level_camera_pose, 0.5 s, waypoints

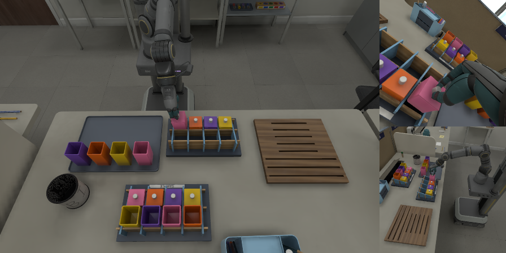R -50 570 426, 15 99 -1, -5 0 -100, 4, tips 13 26 105, 13 47 106, 5 37 55. Base. Camera 694, -1 83 55, 100 1 0
R487643356515599499495500400004t500500500i500500500m500500500 B500500500

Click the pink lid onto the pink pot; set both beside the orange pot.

R489646357508600499494499400000t501507498i501493498
